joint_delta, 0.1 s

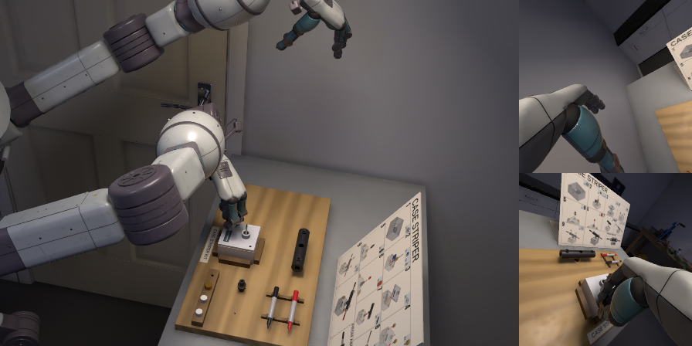R joints 149 11 -110 95 92 -107 148, 733 28 95, 1 -3 -100, 32 -95 3, 10, tips 21 41 154, 34 71 155, 9 71 155. L joints 150 12 -67 37 53 -105 9, 939 195 477, -16 34 -93, -99 -4 16, 119, tips 21 14 152, 30 -130 154, 6 -130 154. Torso joints 294. Base. Camera 548 -1090 1157, 17 76 -63, 98 -17 6

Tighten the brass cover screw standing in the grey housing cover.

R514530499560431557388501t500499500i500501500m500501500 L500501500502500499501500t500500500 B500500500
